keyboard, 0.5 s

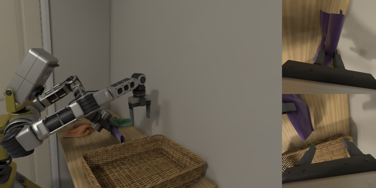R 10 333 959, 9 100 4, 87 -10 48, 85. L -140 431 1024, 68 64 37, 56 -77 30, 23. Base. Camera 532, 1 21 98, 100 -4 0

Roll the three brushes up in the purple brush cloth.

R> a22 r3 w12 k1 j3 L> d13 r7 w8 i8 l15 x4
